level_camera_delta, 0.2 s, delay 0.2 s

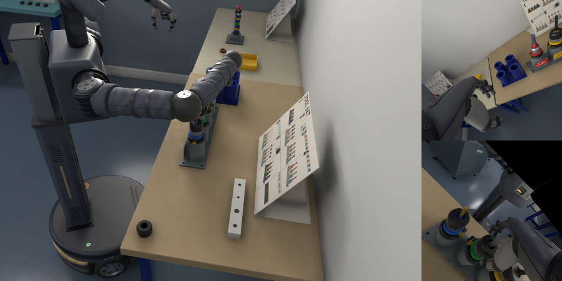R 5 761 1101, -1 100 1, -100 -1 -4, 57, tips 15 11 125, 24 83 126, 6 83 126, -10 40 66, -21 39 59. L -184 635 1551, 0 100 0, -100 0 -5, 46, tips 15 -16 124, 24 -77 125, 6 -78 125, -10 -40 66, -21 -39 59. Base. Camera 937, 4 65 76, 100 -6 0

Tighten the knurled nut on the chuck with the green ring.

R501500500499427499500t500500500i500500500m500500500r500501500l499500500 L500499500500500500501t500500500i500500500m500500500l501500500 B500500500
